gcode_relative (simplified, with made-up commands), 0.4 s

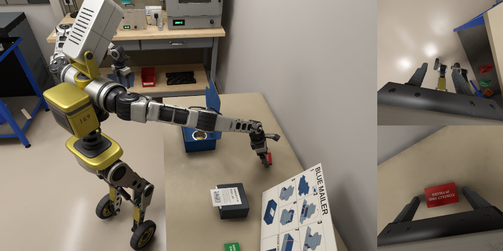R 466 -684 17, 21 -41 -89, -89 -46 0, 106. L 353 205 150, 0 0 -100, 1 -100 0, 60. Base. Camera -388 -842 945, 59 44 -68, 60 -80 0

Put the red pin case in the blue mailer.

T1 G91 G1 X-0.2 Y0.0 Z-0.5 A0.0 B0.0 C0.0 S66.6
